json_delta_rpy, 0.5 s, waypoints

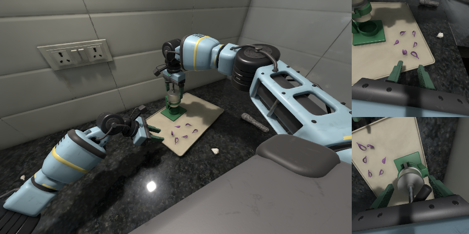R 660 -276 150, 1 0 -100, 96 27 1, 92. L 490 -118 77, -7 -73 -68, -100 10 -1, 40. Base. Head -27 45. Camera 168 -37 513, 63 -32 -71, -46 -89 0

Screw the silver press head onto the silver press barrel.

{"right": {"position": {"x": -0.3, "y": -0.7, "z": 0.0}, "rotation": {"roll": 0.0, "pitch": 0.0, "yaw": 2.7}, "grip": 0.47}, "left": {"position": {"x": -0.2, "y": -0.2, "z": 0.0}}}
